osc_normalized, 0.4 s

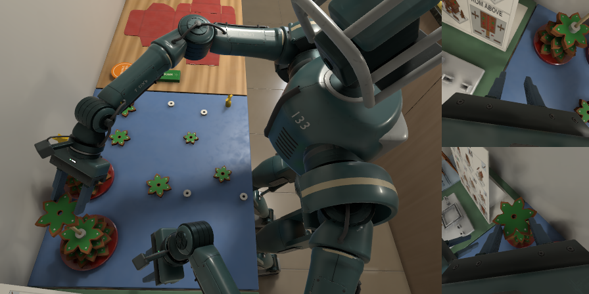R 609 185 223, 35 62 -70, 88 -47 1, 56. L 441 294 84, 55 14 -82, 24 -97 0, 39. Base. Camera 308 422 829, -5 -55 -84, -100 -1 6

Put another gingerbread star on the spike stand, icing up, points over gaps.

[0.000, 0.041, -0.037, 0.000, 0.000, 0.000, 0.16, 0.000, 0.000, 0.000, 0.000, 0.000, 0.000, 0.29, 0.000, 0.000, 0.000]
